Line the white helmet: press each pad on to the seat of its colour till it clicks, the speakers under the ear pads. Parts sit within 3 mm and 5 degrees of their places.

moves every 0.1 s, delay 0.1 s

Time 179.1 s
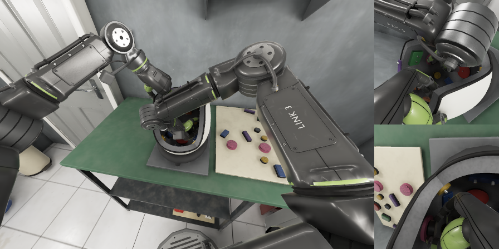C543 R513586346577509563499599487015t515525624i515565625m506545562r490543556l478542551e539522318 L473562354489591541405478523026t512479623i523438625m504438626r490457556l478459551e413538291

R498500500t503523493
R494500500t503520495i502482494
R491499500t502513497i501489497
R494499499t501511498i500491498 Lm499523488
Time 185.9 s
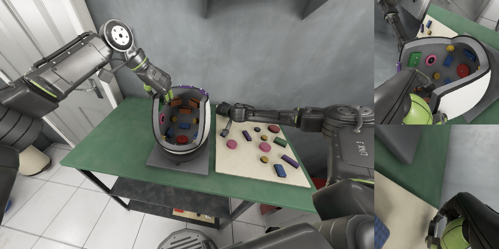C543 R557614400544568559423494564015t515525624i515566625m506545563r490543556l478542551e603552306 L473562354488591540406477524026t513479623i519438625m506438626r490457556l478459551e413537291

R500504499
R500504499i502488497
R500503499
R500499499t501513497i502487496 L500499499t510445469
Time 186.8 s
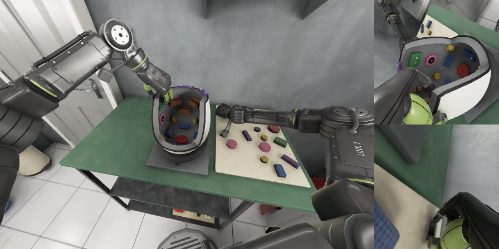C543 R557617400544568559423494564015t515525624i515565625m506545563r490543556l478542551e603553306 L473561354488591540406477524026t513478623i519437625m506438626r490457556l478459551e413537291

hold
Rt501508498i501493498
Rt500499500i501500500
Rt500497500i500502500
Rt500496500i500504500
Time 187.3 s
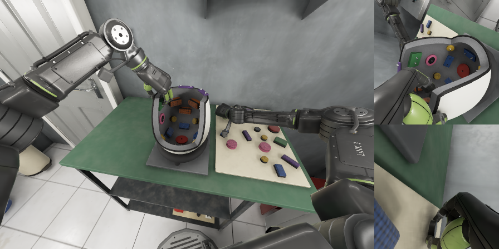C543 R557617400544568559423494564016t515524624i515567625m506545563r490543556l478542551e603553306 L473561354488591540406477524026t513478623i519437625m506438626r490457556l478459551e413537291

Rt501494500i500507500m500499503r500499502l500499502
Rt501494500i500507500m500499506r500498504l500499503 Lt509445469i501526489m499524487
Ri500504500m500500507r500498507l501498506
Rm500500506l500499504
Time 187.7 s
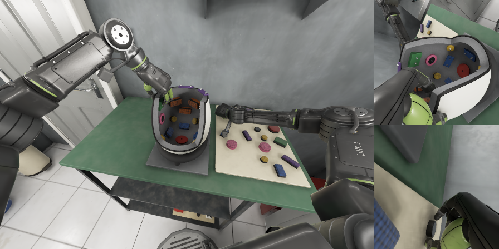C543 R557617400544568559423494564024t514519624i515573625m506544565r490542558l478541553e603553306 L473561354488591540406477524026t513478623i519437625m506438626r490457556l478459551e413537291

R499496498m500500506l500500503
R499492499r500500502l500500502
R500488499t500501500r500500502
R500486499t500502500
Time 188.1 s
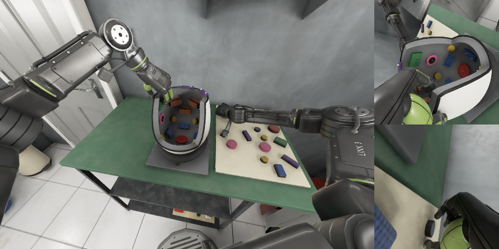C543 R556615400544568559423494564027t515517624i515574625m506544573r490541564l478540557e603553306 L473561354488591540406477524026t513478623i520437625m506438626r490457556l478459551e413537291

R499487499r500500502l501500501
R499488499r500499501
R499492499
Rl500499501
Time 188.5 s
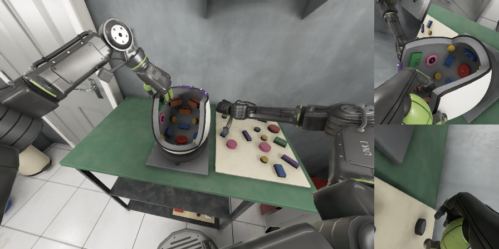C543 R557610400544568559423494564026t515518624i515574625m506544574r490541566l479540559e604550305 L473561354488591540406477524026t513478623i520437625m506438626r490457556l478459551e413537291

hold
hold
R501500499494500502500
R503501500489500504500 L500501498
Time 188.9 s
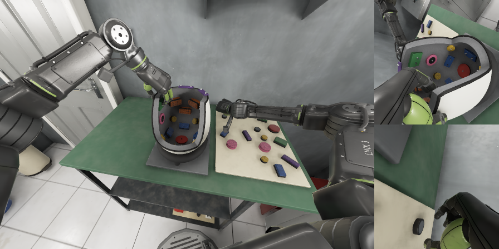C543 R556610400544569558423495564026t515518624i515574625m506544574r490540566l478539560e604550305 L473561354488591540406477524026t513478623i520437625m506438626r490457556l478459551e413537291

R501504500492500503500
R499509499
R500510498
R500509498 L500502498
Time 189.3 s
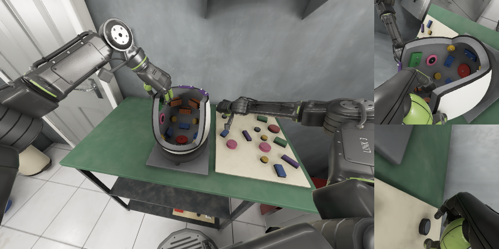C543 R557613400541575551424499564026t515518624i515574625m506544574r490540566l478539560e602548307 L473561354488591540406477524026t513478623i520437625m506438626r490457556l478459551e413537291

R500507499t500509499i500491499m500500499r500500499l501500499
R499505499t500504500i500496500m500500501r500501500l501500500
Rt500504500i500496500
Rt500503501i500497501m500500501r500500501
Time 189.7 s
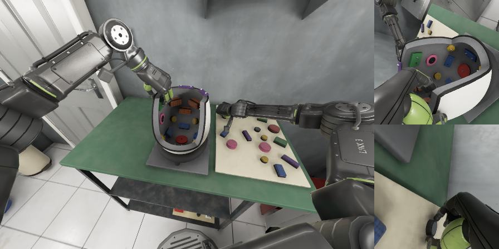C543 R557617400541575551424498564018t515523624i515570625m506544574r490540566l479539559e602550307 L473561354489591540406477524026t513478623i520437625m506438626r490457556l478459551e413537291

R500499499
Rt500504500
Rt502519494i503481493m500500498r500500498l500500499
Rt504534486i506466485m500500497r500500497l500500497 Lt508445469m499524486
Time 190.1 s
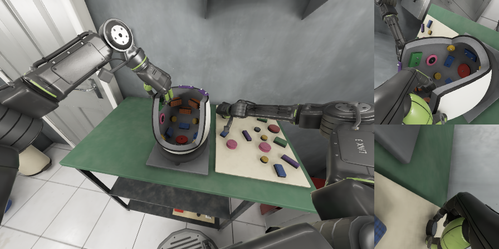C543 R557617400541575551424498564016t515525625i515569626m506544574r490540566l479539560e602550307 L473561354489591541406477524026t513478623i520437625m506438626r490457556l478459551e413537291

Rt503527490i504472489m500500497l501500497
Rt502518494i503482494m500500497r500500497l501501497
R499496499t501510498i502490498m500500497r500500497l501501497 Lm498525485
R499492499t501509498i502491498m500500497
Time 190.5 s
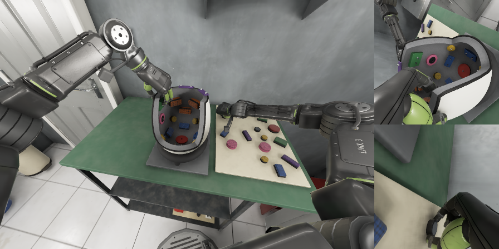C543 R557617400541575551424499564014t515526624i515567625m507544571r490540563l479539556e602550307 L473561354489591540405478524026t513479623i520437625m507438626r490457556l478459551e413537291

R499486499t501510498m500500497r500500497l500500498
R500484498m500500497l500500498e499488500
R500489499m500500497r500501497l500500498e499491500
R499495499t501511498i501489497m500500497r500501497l500501498
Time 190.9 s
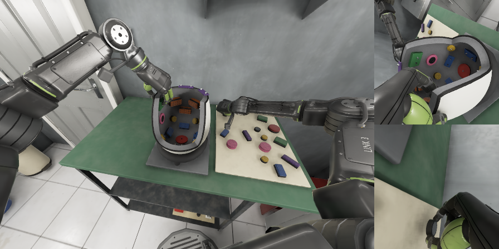C543 R557612400541575551424498564015t515525624i516567625m507544567r490540559l479540553e602547307 L473561354489591540405478524026t512479623i520437625m506438626r490457556l478459551e413537291

hold
Rt502512497m500501498r500501498l500501499
R499497498m500501498l500501499
R498488497r500501499
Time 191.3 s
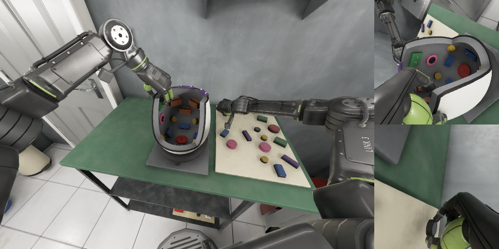C543 R557612400541575551424499564015t515525624i515567625m507544564r490541557l478541551e602547307 L473561354489591540405478524026t512479623i520437625m506438626r490457556l478459551e413537291

R496477496t501511497r499502499
R490468491501501500500
R484461486501502499500t500512497i501488496
R479454482500502498500t501513497i502487496
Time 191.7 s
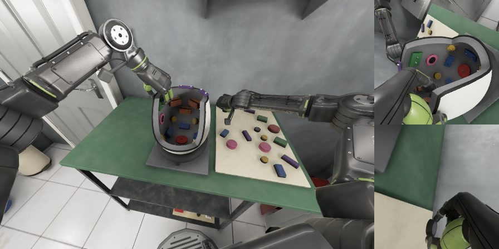C543 R554601398542575551424498565015t515525624i515567625m507545563r490543556l478542551e603543305 L473561354489591540405478524026t512479623i520437625m506438626r490457556l478459551e412537291

R476451479500501497500t501516496i502485496e495477499
R475451477501500495500t501519495i503482495e493476500
R477455476501500494500t502525493i504476492e491477501
R478459478500499495500t502528491i504473490e490478501
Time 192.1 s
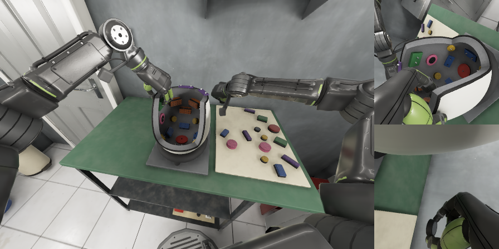C543 R545580389547572552425502566015t515526624i515567625m507545563r490543556l478542551e602534304 L473561354489591540405478524026t512478623i520437625m506438626r490457556l478459551e413537291

R479463479500499494500t503529489i504471488e488479502
R480466478500499494500t503527491i504473490e486479502
R480467477500499493500t502519495i503481494m500501499r500501499l500501499
R480469476500499492500t502511497i499487496
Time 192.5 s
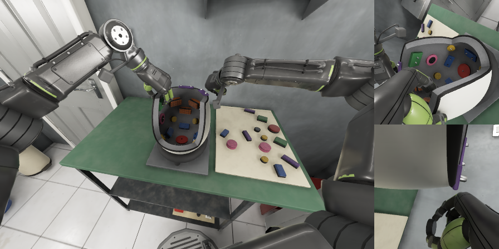C543 R536565379552567553424508565014t514527624i521567625m507545563r490543556l478542551e598525304 L473561354489591540405478524026t512479623i520437625m506438626r490457556l478459551e413537291

R479471474499498491500i496487496
R479474472497496488500t504511497i500489497
R479477470495494486500t502511498i500490498m500499501l501499501
R479481468494492484500t501513497i501489497r500500501e474475498
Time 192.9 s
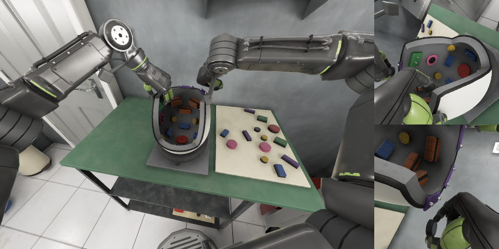C543 R527553368560559554424523560016t516525624i515567625m507546562r490544555l478543550e590515305 L473561354489591540405478524026t512479623i520437625m506438626r490457556l478459551e413537291

R478486467493491482500t501516496i502485496
R478489466491488479500t500512497i502488497
R478492465490486477500
R479496466489485476500t500514497i502486496 L501501498
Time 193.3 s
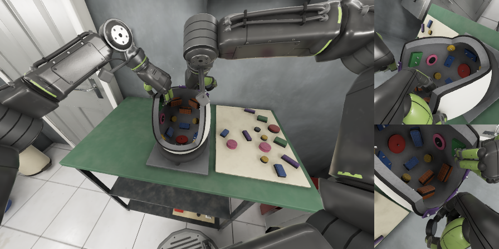C543 R518547353567547558426552543015t516526624i515567625m507545563r490544556l478542551e579505304 L473561354489591540405478524026t512478623i520437625m506438626r490457556l478459551e413537291

R481500468488484476500t501516496i503484495
R483503472488484476500t501518495i503482494
R485507477489485477500t501520494i503480494e469493501
R487512482490487478500t501519494i503482494
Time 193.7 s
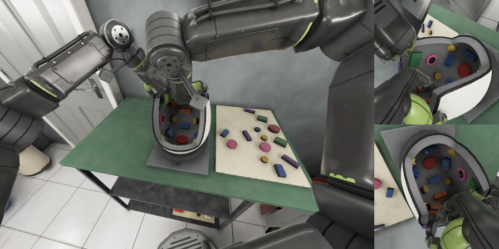C543 R510547341566532567445582515015t515526624i515567625m507545563r490544556l478542551e565499304 L473561354489591540405478524026t512478623i520437625m506438626r490457556l478459551e413537291

R488516487491489479500t500513497i501488497r500500499
R490525493492493480500t500511497i501489497
R493532499494496480500i501488497
R496536506497500482500
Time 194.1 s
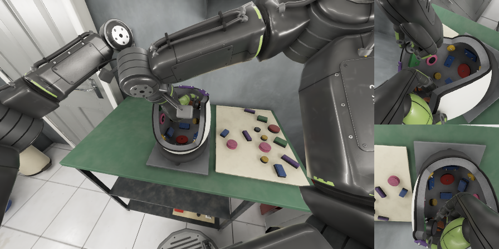C543 R505556337565520573473596497015t515526624i515567625m507545563r490543556l478542551e550500306 L473561354489591540405478524026t512478623i520437625m506438626r490457556l478459551e413537291

R500539510500504485500e465521510
R504540513503508489500t501514497i502487497e469524509 Li499527488
R506539514506510492500t502517496i503483495
R507535514508509494500t502520495i503480494
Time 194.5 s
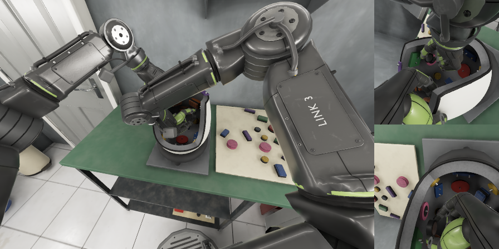C543 R505573342574505567494600500015t515526624i515567625m507545563r490543556l478542551e535509311 L474561354489591541405478524026t513479623i523437625m506438626r490457556l478459551e413537291

R507530512508508497500t502522494i504478493e486528511 Lt507445470i496524490
R507520508506506499500t502523493i504476492e496524511
R508511504504503499500t502520494i503479493e502516508
R506504501502501500500t501511497i500488496m500500499e503508504 Li499526488
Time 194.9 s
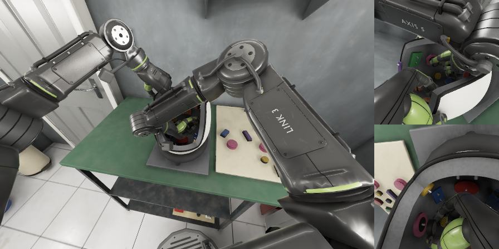C543 R508584347581494558500599510014t514526624i517567625m507545563r490543556l478542551e529521315 L474561354489591540405478524026t512478623i520437625m506438626r490457556l478459551e413537291

Rt501508498i499491497
R501499499
Rt502511498i502490498
Rt502513497i502487497m500500501
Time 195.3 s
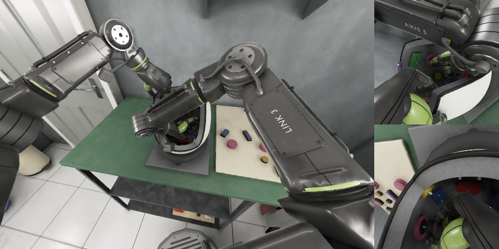C543 R509585347581494558500599511015t514525624i515567625m507545562r490543556l478542551e530522316 L473561354489591540405478524026t512479623i521437625m506438626r490457556l478459551e413537291

Rt501514497i502486497 L501501498
hold
R502500499t501513497i502487497
Rt501512497i502488497
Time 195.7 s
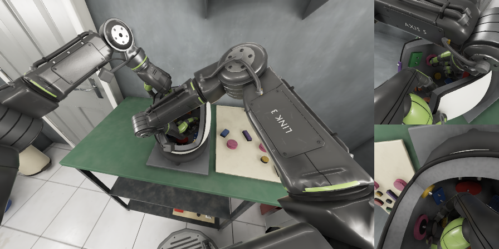C543 R509585347581494558500599511015t515526624i515567625m507545563r490543556l478542551e530522316 L473561354489591540405478524026t512479623i521437625m506438626r490457556l478459551e413537291

Rt501510498i502490497
Rt501509498
Ri501491498
R502499499501499500500t501510498i501490498
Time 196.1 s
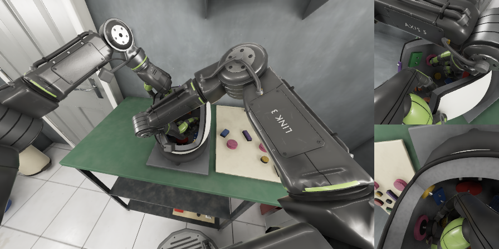C543 R509585347581494558500599511015t515525624i516567625m507545563r490543556l478542551e530523316 L473561354489591540405478523026t512479623i521437625m506438626r490457556l478459551e413537291

R505498500t501512497i501488497
R507498500501499500500
R506498499t501511497i501489497
R505499499t501510498
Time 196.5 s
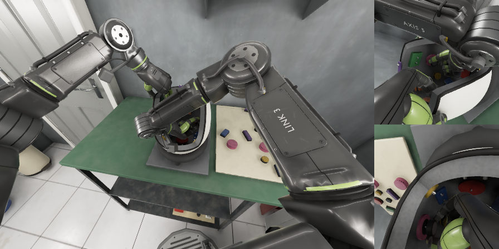C543 R511585347580493559500599512015t515526624i515567625m507545563r490543556l478542551e531522316 L473561354489591540405478523026t512479623i521437625m506438626r490457556l478459551e413537291

R505499499
R505499499
R504499499
R503499499
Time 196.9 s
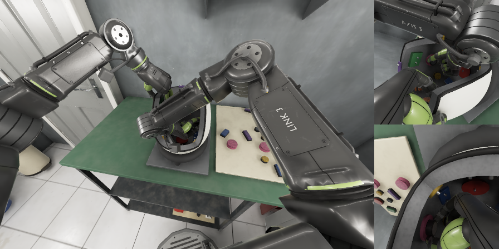C543 R513585347580493559499599512015t515525624i515567625m507545563r490543556l478542551e533521317 L473561354489591540405478523026t512479623i521437625m506438626r490457556l478459551e413537291

Rt501512497i502489497
Rt501515496i502486496
Rt502517495i503484495
Rt503521494i503480494
Rt501510498i501490498
Rt500499500i499500500
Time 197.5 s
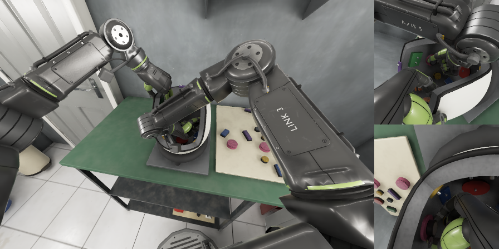C543 R513585347580493559500599512015t514526624i515567625m507545563r490543556l478542551e533521317 L474561354489591540405478524026t512478623i521437625m506438626r490457556l478459551e413537291

Rt500497500i500502500
R502499499t500495500i500504500
Rt501495500i501506500m500499503r500499502l500499501
Rm500499507r500496503l501497503
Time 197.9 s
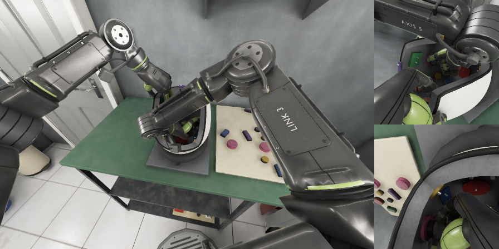C543 R513585347580493559500599512019t514523624i515569625m507545563r490543556l478542551e534521317 L473561354489591540405478523026t512479623i521437625m506438626r490457556l478459551e413537291

Ri500503500m500498507r500499505l501498505
Rm500499507r500499504l500499504
R499499499m500500505r500500506
R495499499r500499505l500501503
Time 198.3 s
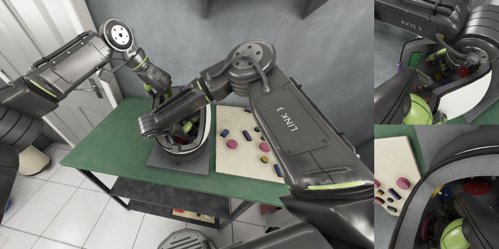C543 R513585347580493559500599512024t515519624i515574625m507543570r490541560l479539555e534521317 L473561354489591540405478523026t512479623i521437625m506438626r490457556l478459551e413537291

R493499499
R492499499r500500502l501500502
R494497499t500511500i500488500m500500501l501499502
R498493499
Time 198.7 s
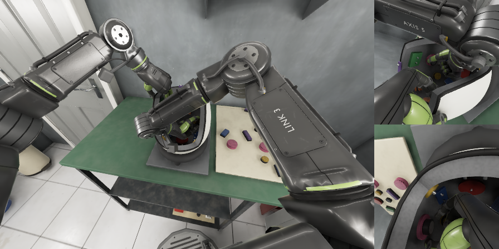C543 R510585347580493559500599512024t515519624i515574625m507543573r490540565l478540558e531522316 L473561354489591540405478523026t512479623i521437625m506438626r490457556l478459551e413537291

R501490498t500511500i500489500
R501490498t500503500
R501492498t500502500i500498500
Rt501502500i501495499
